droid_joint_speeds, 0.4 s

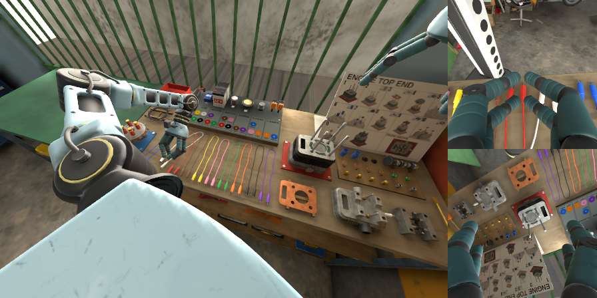R joints 126 -12 -127 22 -37 108 121, 548 -25 1228, 0 0 -100, 0 100 0, 112, tips 19 -66 131, 19 66 131, -19 66 131, -19 -66 131. L joints 95 85 -127 93 -66 109 116, 208 435 897, -78 -29 -56, -35 94 0, 4, tips 19 10 130, 19 -10 130, -19 -10 130, -19 10 130. Torso joints 708. Base. Head 43 54. Camera 108 52 1398, 43 40 -81, 68 -74 0

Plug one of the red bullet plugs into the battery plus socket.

[0.00, 0.01, 0.00, 0.01, 0.00, 0.00, 0.00, 0.00, 0.000, 0.000, 0.000, 0.000, 0.000, 0.000, 0.000, 0.000, 0.000, 0.000, 0.000, 0.000, -0.64, -0.73, -0.18, -0.83, 0.50, 0.00, -0.48, 0.92, 0.000, 0.007, 0.003, 0.000, -0.006, 0.004, 0.000, -0.007, 0.004, 0.000, 0.007, 0.004, 0.000, 0.000, 0.000, 0.000, 0.00, 0.00]
